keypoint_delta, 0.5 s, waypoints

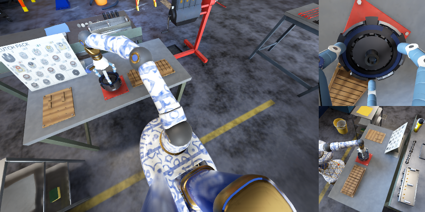R -363 562 538, -3 100 0, -43 -1 90, 106, tips 0 -61 147, 52 30 147, -53 31 147. Base. Camera 689, 0 88 47, 100 0 0

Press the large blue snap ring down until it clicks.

R499504502499500504501500495t500500500i500500500m500499500 B500500500
